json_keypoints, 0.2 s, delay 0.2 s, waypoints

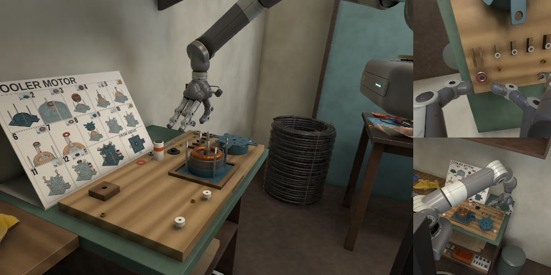R 648 -334 68, -1 1 -100, 34 94 0, 33, tips 0 -29 158, 30 124 157, 0 27 161, -30 123 159. Camera 305 635 379, 28 -90 -34, -95 -32 6
{"arm": {"points": [649.1, -334.6, 187.8, 639.4, -358.7, 67.7, 657.3, -309.2, 67.9], "thumb": [0.0, -29.3, 157.9], "index": [30.3, 124.4, 156.9], "middle": [0.0, 26.7, 160.6], "ring": [-30.3, 122.8, 158.8]}}

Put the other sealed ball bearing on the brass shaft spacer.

{"arm": {"points": [648.8, -334.3, 184.5, 640.5, -358.5, 64.4, 657.5, -309.3, 64.6], "thumb": [0.0, -29.1, 158.2], "index": [30.3, 124.2, 157.2], "middle": [0.0, 26.8, 160.5], "ring": [-30.3, 124.4, 157.7]}}
